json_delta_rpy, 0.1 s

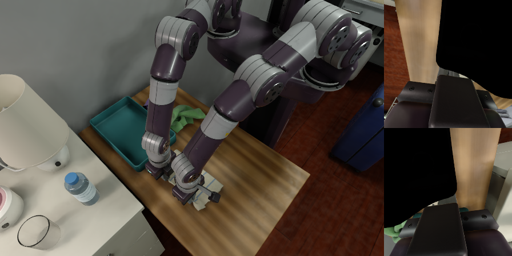R 520 -48 34, 0 0 -100, 100 0 0, 2. L 519 71 33, -1 -1 -100, -100 0 1, 6. Base. Camera 706 275 790, -43 -42 -80, -68 73 -2

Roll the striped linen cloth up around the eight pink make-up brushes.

{"right": {"grip": 0.06}, "left": {"grip": 0.06}}
